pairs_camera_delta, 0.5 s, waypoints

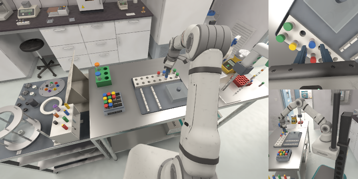R 240 -120 874, 0 63 78, -52 66 -54, 37. Base. Head 13 51. Camera 700, 0 -63 -78

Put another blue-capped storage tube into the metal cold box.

position x=+4 y=-2 z=+2 rotation rx=+0.1 ry=+0.2 rz=-0.1 | base forward=+1 left=+0 turn_left=+0.0
